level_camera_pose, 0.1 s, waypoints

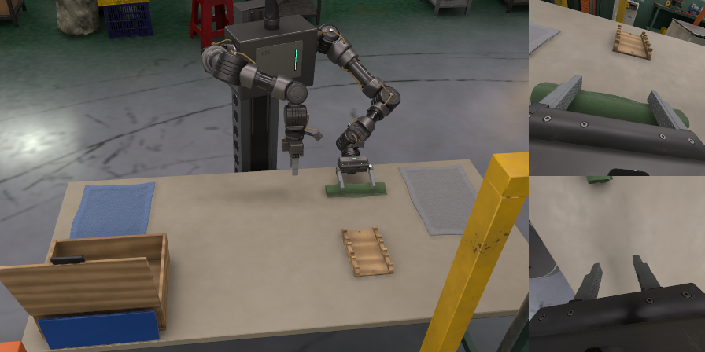R 124 1142 1458, 2 98 -17, 11 -17 -98, 51. L 369 1220 1456, 10 32 -94, -99 0 -10, 109. Base. Camera 1259, 1 63 78, 100 -1 0
R531785615502598483511483402051 L592805614510532406401500490109 B500500500

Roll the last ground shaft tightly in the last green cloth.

R531786614501599483511483402051 L593806610510531406401499489109 B499500501
